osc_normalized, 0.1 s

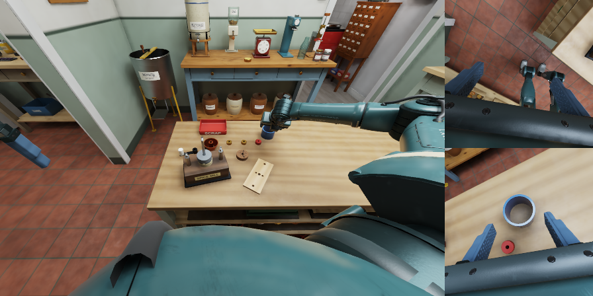R 540 -470 95, 51 -35 -79, -58 -81 -1, 80. L 421 292 300, 0 0 -100, 0 -100 0, 110. Base. Head -23 46. Camera 104 -31 532, 64 -27 -72, -39 -92 0

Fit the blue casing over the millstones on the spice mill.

[0.010, -0.008, -0.016, 0.000, 0.000, 0.000, -0.46, 0.000, 0.000, 0.000, 0.000, 0.000, 0.000, -1.00, 0.000, 0.000, 0.000, 0.000, 0.000]
